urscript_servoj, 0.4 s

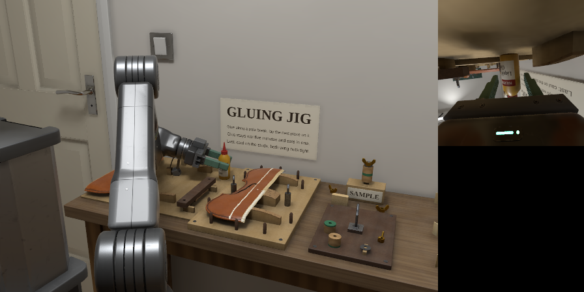R joints -36 57 77 -68 89 -45, 639 135 52, 35 -90 -28, 93 36 0, 56. Torso joints 302. Base. Camera -416 -460 507, 82 48 -31, 50 -86 -1
servoj([-0.6281, 0.9874, 1.3379, -1.1912, 1.5597, -0.7769])
rq_move(125)
set_torso([0.302])
set_base([0.000, 0.000, 0.0000])

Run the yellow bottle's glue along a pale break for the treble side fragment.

rq_move(188)
